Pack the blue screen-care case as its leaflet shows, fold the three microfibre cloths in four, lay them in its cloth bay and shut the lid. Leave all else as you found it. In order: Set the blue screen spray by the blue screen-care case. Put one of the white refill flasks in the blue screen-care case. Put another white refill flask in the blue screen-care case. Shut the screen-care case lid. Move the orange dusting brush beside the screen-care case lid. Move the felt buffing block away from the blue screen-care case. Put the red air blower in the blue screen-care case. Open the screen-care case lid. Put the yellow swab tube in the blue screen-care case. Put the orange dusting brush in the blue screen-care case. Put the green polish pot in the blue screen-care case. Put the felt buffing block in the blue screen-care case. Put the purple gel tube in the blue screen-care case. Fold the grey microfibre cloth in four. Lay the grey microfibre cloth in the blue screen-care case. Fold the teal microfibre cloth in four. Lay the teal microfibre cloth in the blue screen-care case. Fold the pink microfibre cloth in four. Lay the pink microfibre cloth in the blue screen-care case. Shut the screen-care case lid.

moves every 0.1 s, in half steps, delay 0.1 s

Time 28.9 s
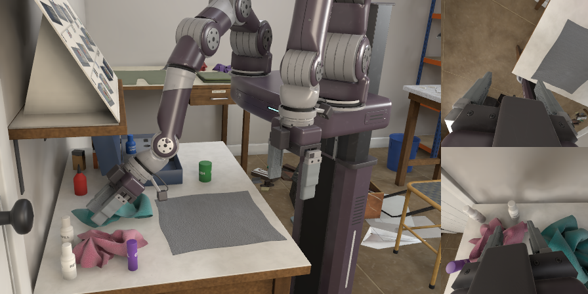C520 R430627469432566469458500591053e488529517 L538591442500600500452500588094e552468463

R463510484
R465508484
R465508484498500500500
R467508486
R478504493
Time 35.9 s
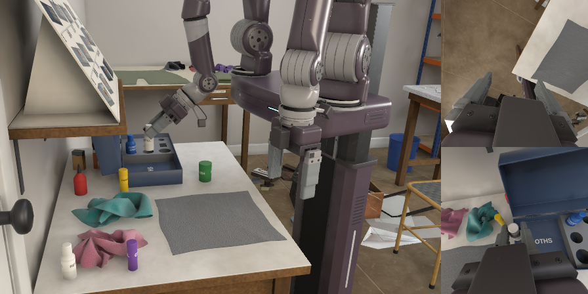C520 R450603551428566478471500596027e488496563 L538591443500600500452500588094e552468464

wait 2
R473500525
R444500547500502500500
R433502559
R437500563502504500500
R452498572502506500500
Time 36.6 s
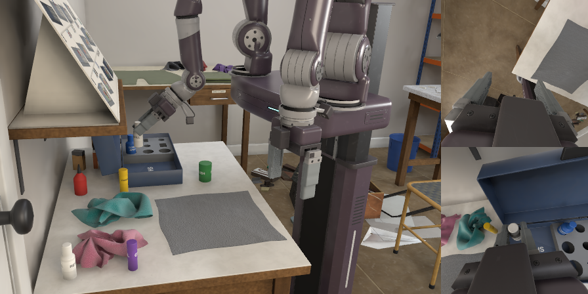C520 R438603562428566479472500596027e483496574 L538591443500600500452500588094e552468464

R468498579500508500500
R478498585500510502500
R482498589502510502500
R484498589502510500500
R484498589500510498500
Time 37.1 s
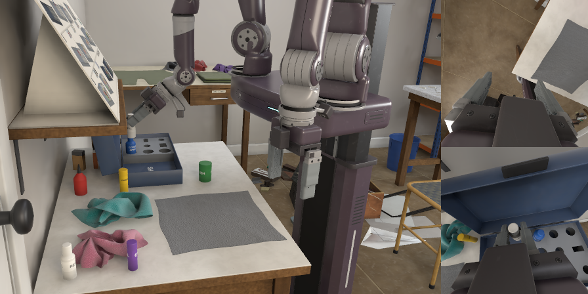C520 R431603581426566484478500598027e482497587 L538591443500600500452500588094e552469464

R484498589500510500500
R484500587500510500500
R486508577500508500500
R487516565502508500500
R488528545
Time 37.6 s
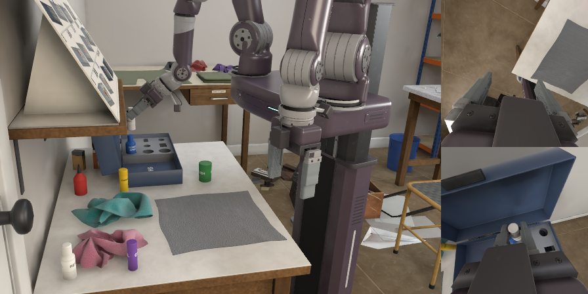C520 R427605603426566489485500599027e483498601 L538591443500600500452500588094e552468464

R491538528
R493546518
R495546512
R498528506
hold
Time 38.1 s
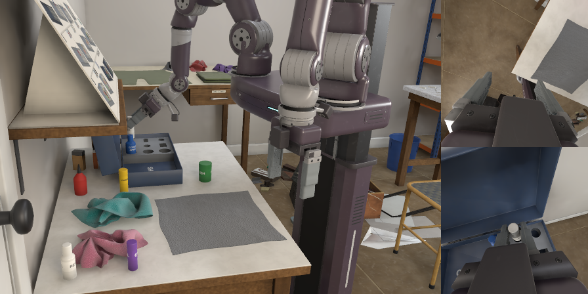C520 R424616610425566490487500599027e479509608 L538591443500600500452500588094e552468464

R502498498
hold
hold
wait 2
R502496498
hold
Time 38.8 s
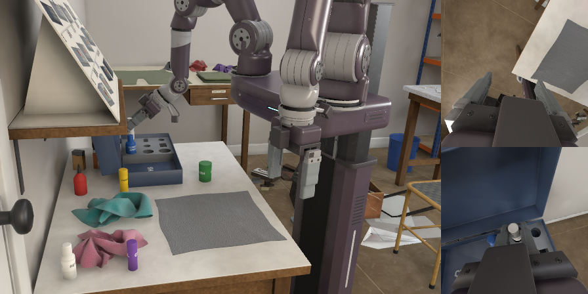C520 R424616610425566491487500599027e479510608 L538591443500600500452500588094e552468464

hold
hold
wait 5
R502508500
R502516498
R502520498
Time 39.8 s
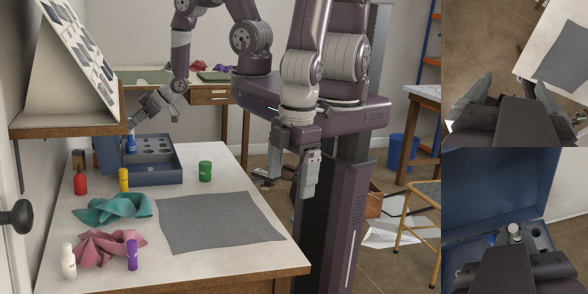C520 R424617610425566491487499599027e479511608 L538591443500600500452500588094e552468464

R502520498
R502520498
R502518498
R502510498
hold
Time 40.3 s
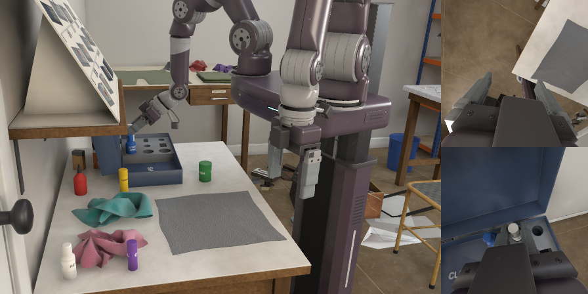C520 R424622609425566490487500599027e477516609 L538591443500600500452500588094e552468464

hold
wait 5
R498498500
hold
R498502500
R500504500
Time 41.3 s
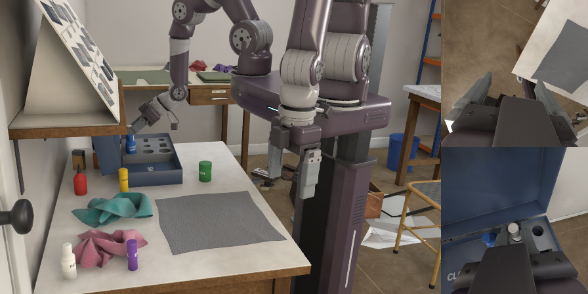C520 R424623609425566491487500599027e477516609 L538591443500600500452500588094e552468464

R502504500
R502506500
R500506500
R500504498
hold
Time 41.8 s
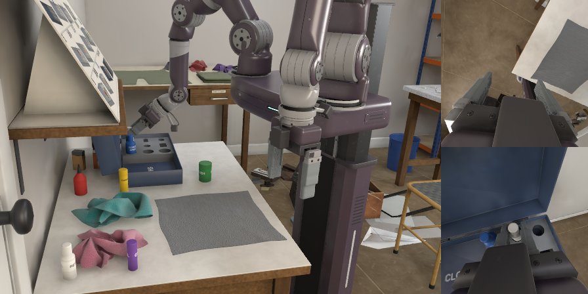C520 R424625609425566491487500599027e477518609 L538591443500600500452500588094e552468464

hold
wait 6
R502504500
R502510500
R500514500
R500512500
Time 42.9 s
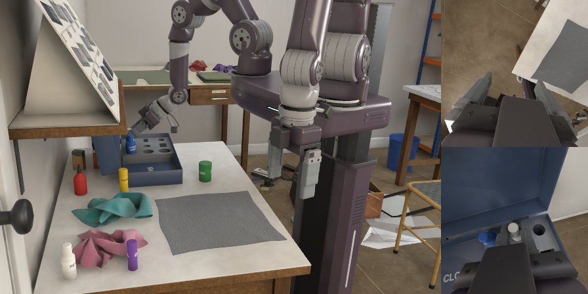C520 R424626609425566490487500599027e476520609 L538591443500600500452500588094e552468464

R500512500
R500512500
R500512500
R500510500
R500506500
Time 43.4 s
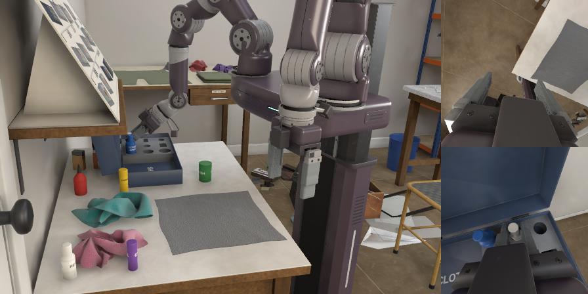C520 R424630609425566491487500599027e476523609 L538591443500600500452500588094e552468464

hold
hold
R500502500500500500513
hold
hold
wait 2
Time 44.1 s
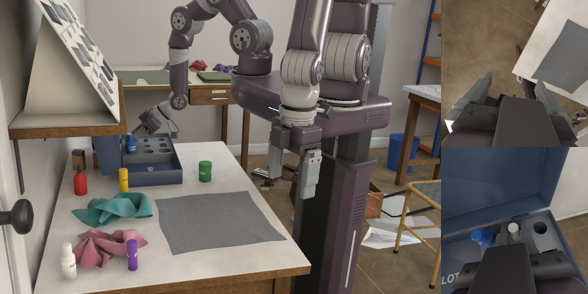C520 R424631609425565490487500599035e476524610 L539591443500600500452500588094e552469464

hold
hold
hold
hold
R504470498
R506442500
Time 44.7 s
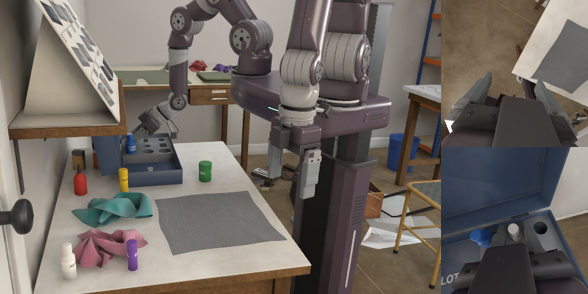C520 R424631609425566490487500599040e476525610 L538591443500600500452500588094e552468464

R506428500
R506428498
R504432494
R504440490
R509452470498496500500
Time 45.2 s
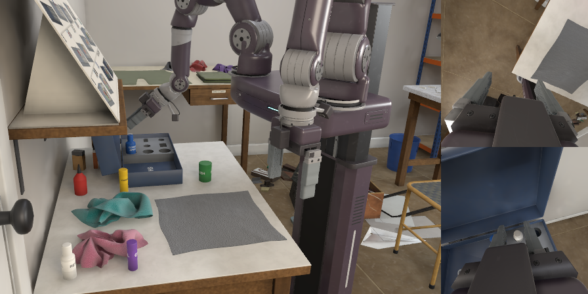C520 R425613609425566491487499599040e479509607 L538591443500600500452500588094e552469464

R513464449500494500503
R515478429500494500500
R518490413500492500500
R519496407500490500500
R519498407498490500500
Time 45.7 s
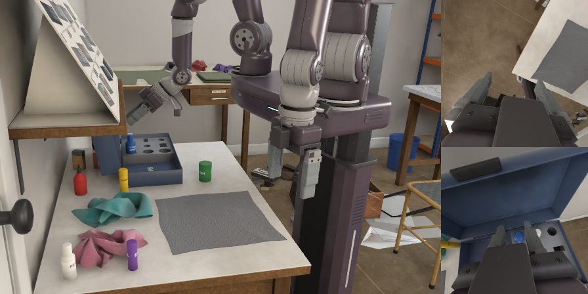C520 R428607592426566487482499598043e481500597 L538591443500600500452500588094e552468464

R519498407498492500500e501498438
R519496407498492502503
R521496407500490502500
R520496409500490500500
R520498409498490500500
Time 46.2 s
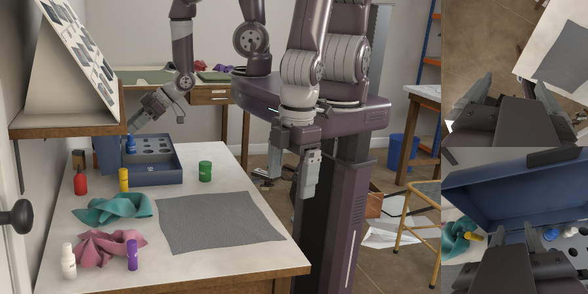C520 R433606568427566482475499597043e481499580 L538591443500600500452500588094e553469464

R521502407498490500504
R525504407500488500500
R524506409500488500500
R524506409498488500500
R524506409498488500500
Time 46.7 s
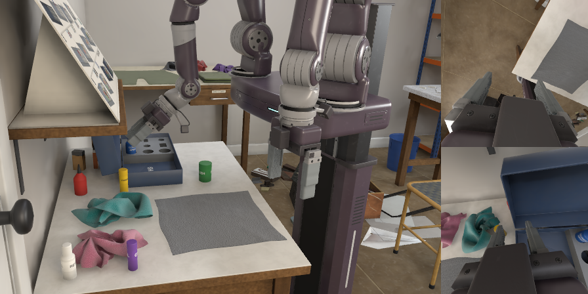C520 R439607544429566475466499594047e483500561 L538591443500600500452500588094e553469464

R524506409498488500500
R526506409498488500503
R524506409498488500500
R526506409500488500500
R524506409500488500500
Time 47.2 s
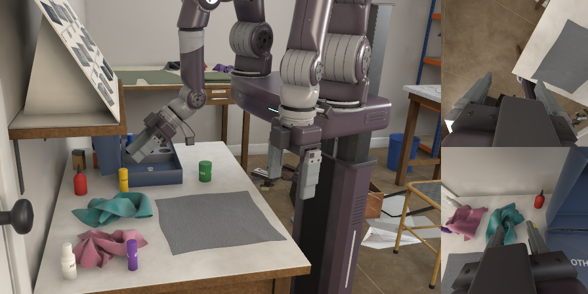C520 R445609519432566468457500590050e489502544 L538591443500600500452500588094e553469464

R522506411498488500500
R516508411498488500500
R510512410500488498500
R502516410500488498500
R496518412498488500500
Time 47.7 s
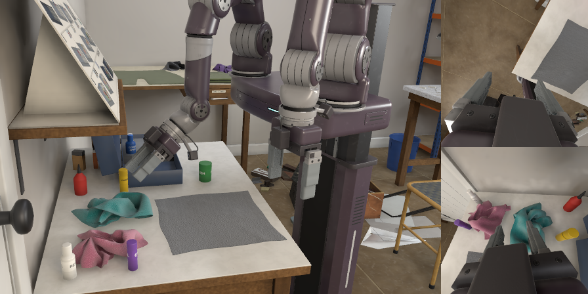C520 R449612495435566462448499586050e495506531 L538591443500600500452500588094e553469464

R492518412498488500500
R490518411500488500500
R492518412500488500500
R492520414498488500500
R492520414498488500500
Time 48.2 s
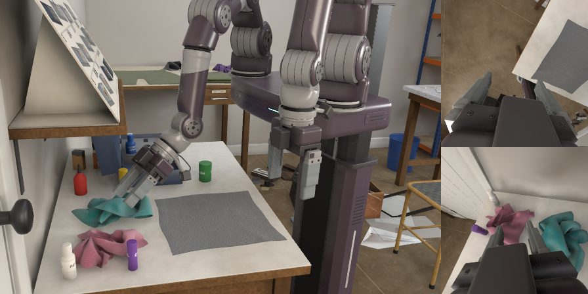C520 R448619469440566455439499579050e495517519 L538591442500600500452500588094e553469464

R488518415500488500500
R484518423500490500500
R477518431498492500500
R469518446
R464516460
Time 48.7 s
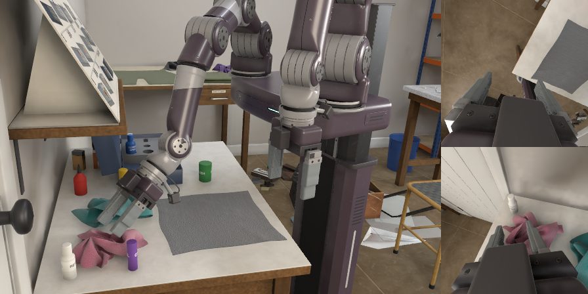C520 R444624450443566450434500575050e494526513 L538591442500600500452500588094e553469464

R460516466
R457516470
R459514472
R461512476500500500500
R465510480
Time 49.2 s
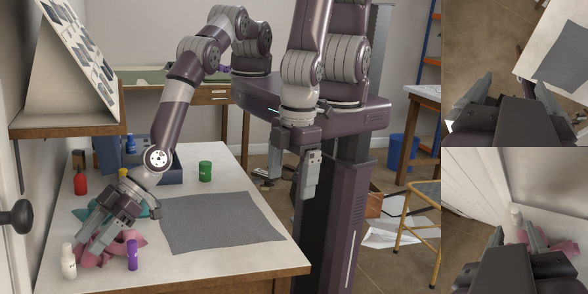C520 R435629440444566450433500575050e490538510 L538591442500600500452500588094e553469464

R469508482
R471508483
R473506485
R482502493
hold
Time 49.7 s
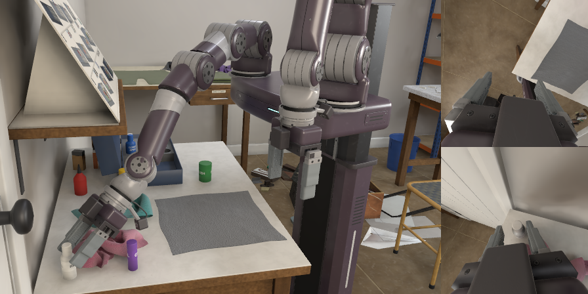C520 R428632434444566450433500575050e486546508 L538591442500600500452500588094e553469464

R498498504
hold
hold
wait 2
R500496504
R500496506
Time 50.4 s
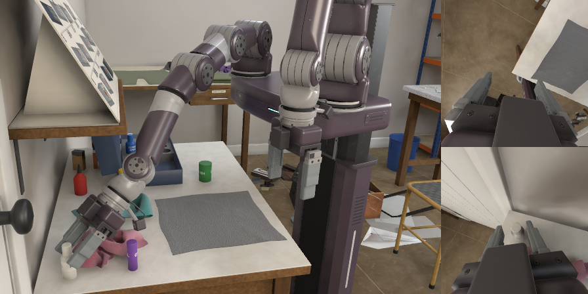C520 R427632434444566450433500575050e486547508 L538591442500600500452500588094e553469464

hold
hold
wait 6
R500498506500500500496
R498498508
R498498506500500500496
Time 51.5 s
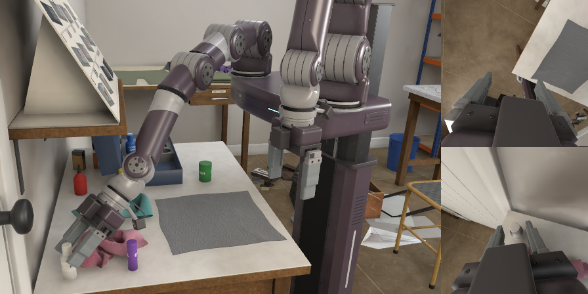C520 R427632435444566450433500575046e486547508 L538591442500600500452500588094e553469464

R500498504500500500496
R500498504500500500496
R500496502500500500496
R502496502500500500496
R502498504500500500496
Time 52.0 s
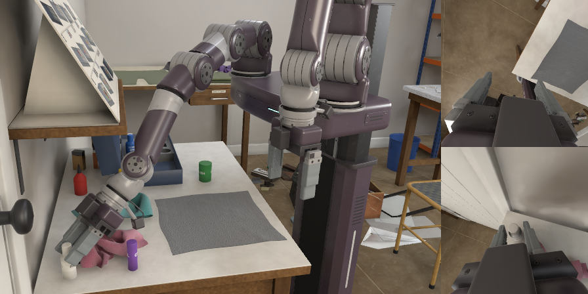C520 R426632435444566450433500575036e485547508 L538591442500600500452500588094e553469464

R502498504500500500496
R502498502500500500496
R502498502500500500496
R500498504500500500496
R500498504498500500496
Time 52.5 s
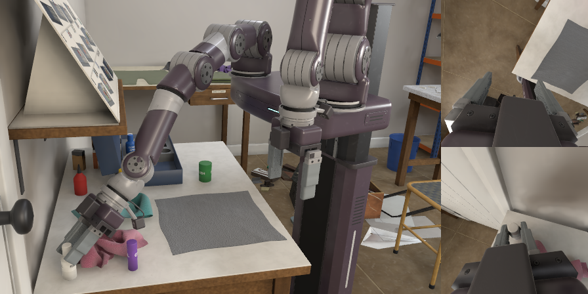C520 R426632435444566450433500575027e486547508 L538591442500600500452500588094e553469464

hold
R502498502500500500496
hold
hold
hold
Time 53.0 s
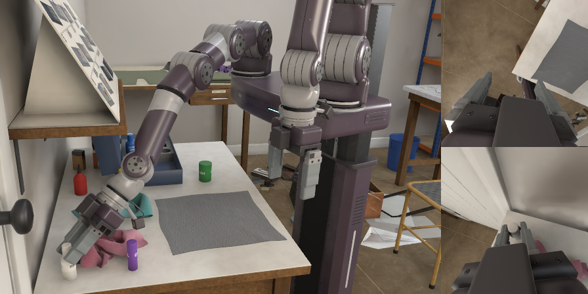C520 R426632435444566450433500575027e485547508 L538591442500600500452500588094e553469464

R506484508
R511472513
R513464515
R517464517
R525458525
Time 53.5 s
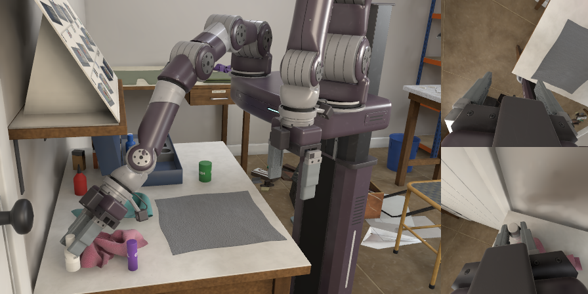C520 R429627437444566450433500575027e486541509 L538591442500600500452500588094e553469464

R533454532
R538452538
R538454540
R536458546
R531464554500502500500e521448527
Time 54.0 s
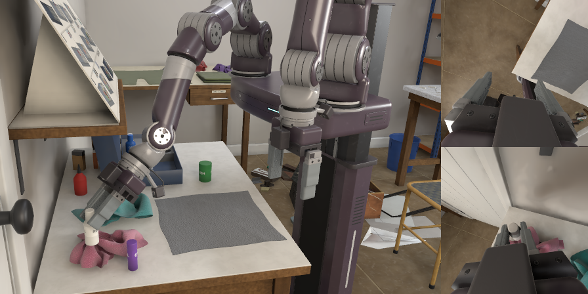C520 R438615446444566450433500575027e490524512 L539591442500600500452500588094e553469464

R525472569500506500500e518456535
R520480585500510500500e512458537 Le498500500
R516484593500510500500
R513486595500510500500
R513486595500510500500
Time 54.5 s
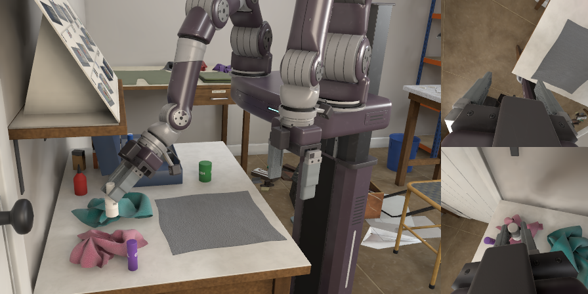C520 R444610465441566453438500578027e494512520 L538591442500600500452500588094e553469464

R513486595500510502500
R513486595500512502500
R513486595500512500500
R513486595502510500500
R511486595502510500500
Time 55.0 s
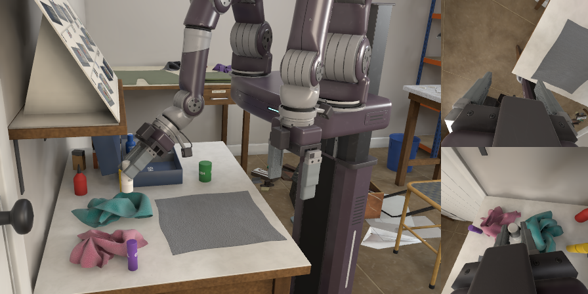C520 R447606490437566458445500583027e496503531 L538591442500600500452500588094e553469464

R505488594500512500500
R497492596500512502500
R485494595500512502500
R477494595500512500500
R475494595500512500500
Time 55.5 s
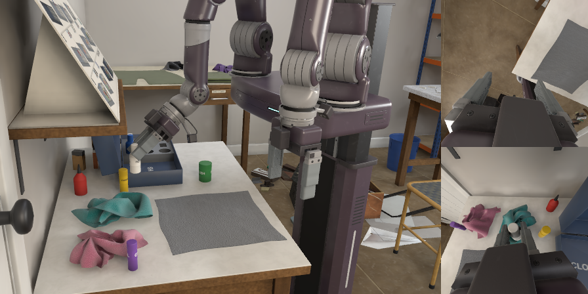C520 R447604514434566464453500588027e494498541 L538591443500600500452500588094e553469464

R475494595502512502500
R475494595502514502500
R475494595500514500500
R475496595500512500500
R475494595502512502500
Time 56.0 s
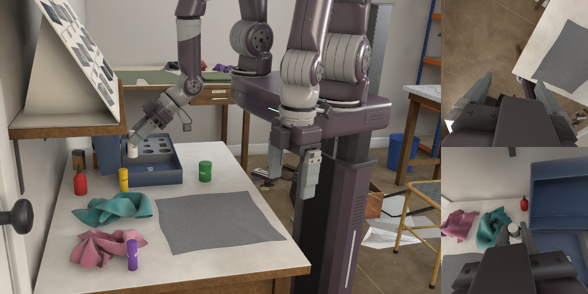C520 R441603538431566471462501593027e488496556 L538591443500600500452500588094e553469464

R475494595502512502500
R475494595502512500500
R477496595500512500500
R477496595500512500500
R477496593502510500500
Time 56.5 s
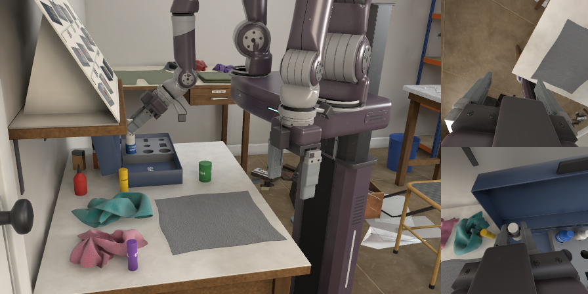C520 R434602562428566478471501596027e483495573 L538591443500600500452500588094e553469464

R479498593502508500500
R481498593500508500500
R479498595500508500500
R481498593502508500500
R481498593502508502500
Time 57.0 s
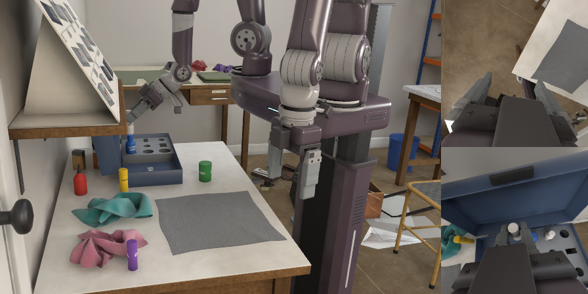C520 R428602587427566483478501597027e482496591 L538591443500600500452500588094e553469464

R482498591502508500500
R482498591500506500500
R482498591500506500500
R482500591500508500500
R482504583502508500500
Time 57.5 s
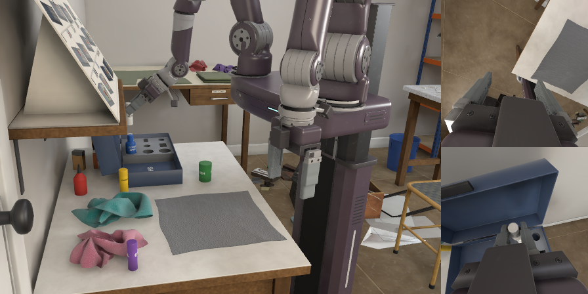C520 R423602611426566487483500599027e483497606 L538591443500600500452500588094e553469464

R485512571502508500500
R492526546
R497538522
R500548506
R502552500
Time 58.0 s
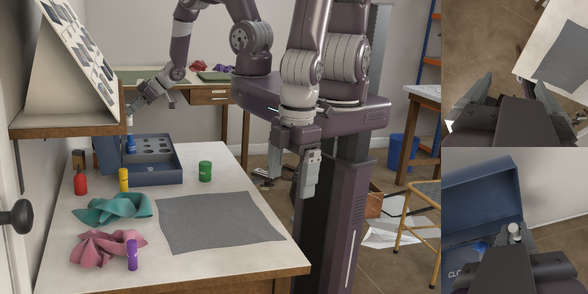C520 R420609624425566490487500599027e481504615 L538591443500600500452500588094e553469464

R502554498
R502550498
R502532498
hold
hold
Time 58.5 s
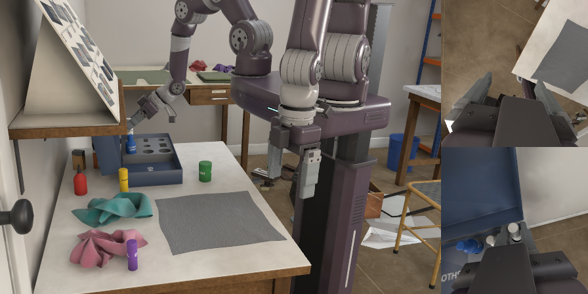C520 R420621624425566490487500599027e479516617 L538591443500600500452500588094e553469464

hold
hold
hold
R502498496
hold
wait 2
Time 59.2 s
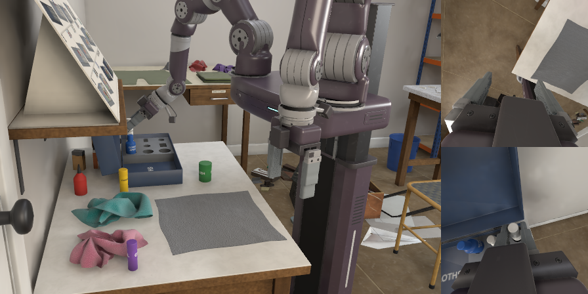C520 R420621624425566491487500599027e479516617 L538591443500600500452500588094e553469464

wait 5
R502502498
R502508498
R502510498
R502508498
R502506498
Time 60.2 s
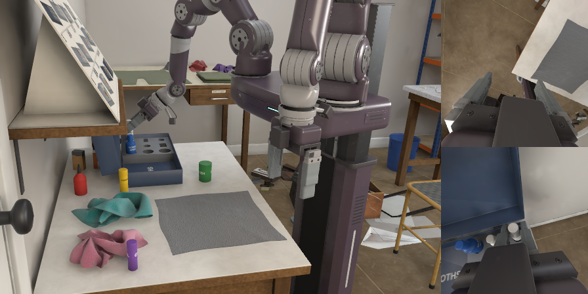C520 R421623623425566490487500599027e478518617 L538591443500600500452500588094e553469464

R502506498
R502506500
R502506500
hold
hold
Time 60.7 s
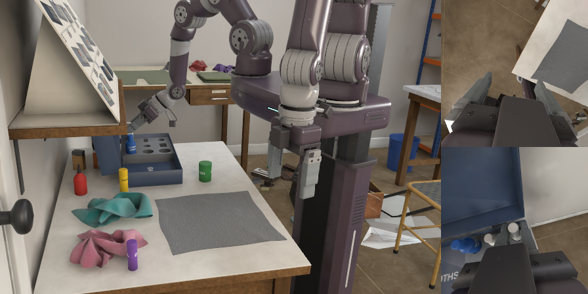C520 R421625623425566490487500599027e478520617 L538591443500600500452500588094e553469464

hold
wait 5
R502504500
R502510500
R502512498
R500512500
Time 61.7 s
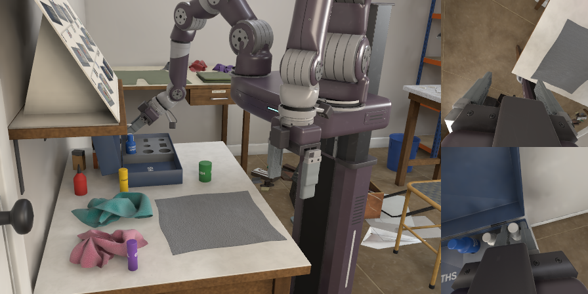C520 R421627623425566490487500599027e478521618 L538591443500600500452500588094e553469464

R500512500
R502512498
R502510498
R502510500
R502506500
